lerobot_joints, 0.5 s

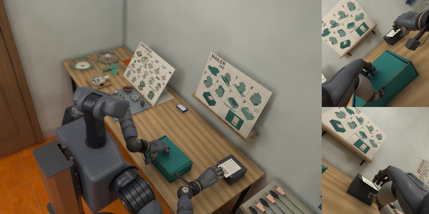R joints 11 46 -44 114 -54 -53 95, 570 -240 85, 81 -7 -58, 57 -5 82, 31, tips 15 24 125, 21 70 126, 4 70 125, -12 70 121, -28 72 109. L joints 69 25 -102 134 8 -97 96, 411 5 87, 29 -6 -96, -94 20 -29, 47, tips 15 -15 124, 21 -76 125, 4 -77 126, -12 -72 122, -27 -74 109. Torso joints 673. Base. Camera -234 -599 1211, 53 54 -66, 77 -64 9
{"right_j1.pos": 11.0, "right_j2.pos": 46.0, "right_j3.pos": -43.9, "right_j4.pos": 114.0, "right_j5.pos": -54.3, "right_j6.pos": -52.6, "right_j7.pos": 94.6, "right_grip.pos": 33, "right_thumb_x.pos": 14.8, "right_thumb_y.pos": 23.6, "right_thumb_z.pos": 124.6, "right_index_x.pos": 20.8, "right_index_y.pos": 69.9, "right_index_z.pos": 125.6, "right_middle_x.pos": 4.2, "right_middle_y.pos": 70.3, "right_middle_z.pos": 125.0, "right_ring_x.pos": -12.4, "right_ring_y.pos": 70.0, "right_ring_z.pos": 121.1, "right_little_x.pos": -27.7, "right_little_y.pos": 72.5, "right_little_z.pos": 109.5, "left_j1.pos": 68.8, "left_j2.pos": 25.2, "left_j3.pos": -101.7, "left_j4.pos": 134.0, "left_j5.pos": 8.4, "left_j6.pos": -96.8, "left_j7.pos": 95.9, "left_grip.pos": 49, "left_thumb_x.pos": 15.3, "left_thumb_y.pos": -14.7, "left_thumb_z.pos": 124.4, "left_index_x.pos": 20.7, "left_index_y.pos": -76.3, "left_index_z.pos": 125.5, "left_middle_x.pos": 4.1, "left_middle_y.pos": -77.4, "left_middle_z.pos": 125.5, "left_ring_x.pos": -12.1, "left_ring_y.pos": -71.6, "left_ring_z.pos": 121.7, "left_little_x.pos": -27.0, "left_little_y.pos": -73.9, "left_little_z.pos": 109.5, "t1.pos": 672.7, "forward.pos": 0.0, "left.pos": 0.0, "turn_left.pos": 0.0}

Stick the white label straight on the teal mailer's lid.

{"right_j1.pos": 10.9, "right_j2.pos": 46.3, "right_j3.pos": -43.8, "right_j4.pos": 114.2, "right_j5.pos": -54.2, "right_j6.pos": -52.6, "right_j7.pos": 94.8, "right_grip.pos": 33, "right_thumb_x.pos": 14.7, "right_thumb_y.pos": 23.7, "right_thumb_z.pos": 124.7, "right_index_x.pos": 21.3, "right_index_y.pos": 70.1, "right_index_z.pos": 125.6, "right_middle_x.pos": 4.3, "right_middle_y.pos": 70.4, "right_middle_z.pos": 125.0, "right_ring_x.pos": -12.4, "right_ring_y.pos": 70.1, "right_ring_z.pos": 121.1, "right_little_x.pos": -27.8, "right_little_y.pos": 71.8, "right_little_z.pos": 109.5, "left_j1.pos": 74.6, "left_j2.pos": 35.6, "left_j3.pos": -98.9, "left_j4.pos": 136.8, "left_j5.pos": 17.5, "left_j6.pos": -81.3, "left_j7.pos": 86.1, "left_grip.pos": 53, "left_thumb_x.pos": 15.3, "left_thumb_y.pos": -13.5, "left_thumb_z.pos": 124.4, "left_index_x.pos": 20.7, "left_index_y.pos": -79.6, "left_index_z.pos": 125.5, "left_middle_x.pos": 4.1, "left_middle_y.pos": -80.1, "left_middle_z.pos": 125.5, "left_ring_x.pos": -12.1, "left_ring_y.pos": -80.6, "left_ring_z.pos": 121.7, "left_little_x.pos": -27.0, "left_little_y.pos": -81.9, "left_little_z.pos": 109.5, "t1.pos": 672.1, "forward.pos": 0.0, "left.pos": 0.0, "turn_left.pos": 0.0}
